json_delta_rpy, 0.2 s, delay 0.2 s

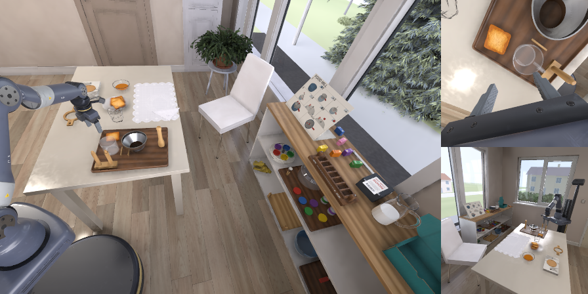R 583 196 178, 0 1 -100, -12 -99 -1, 72. Base. Camera 112 -629 942, 64 18 -74, 38 -92 11

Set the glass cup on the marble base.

{"arm": {"position": {"x": 2.4, "y": -16.2, "z": -17.9}, "rotation": {"roll": -0.1, "pitch": 0.1, "yaw": 0.7}, "grip": 0.96}}
